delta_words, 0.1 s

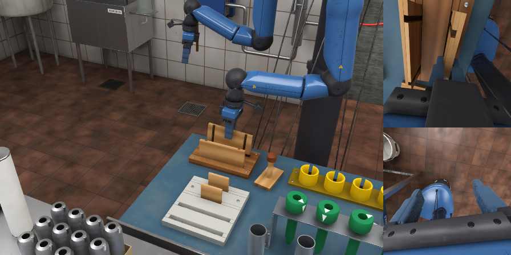R -29 687 1670, -13 99 5, 9 -3 100, 94. L 135 794 1189, -5 100 2, 43 0 90, 16. Base. Camera 891, 0 54 84, 100 1 0

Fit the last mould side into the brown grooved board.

R right 0 L left 1 down 1 near 1 tipaway 0 close 16
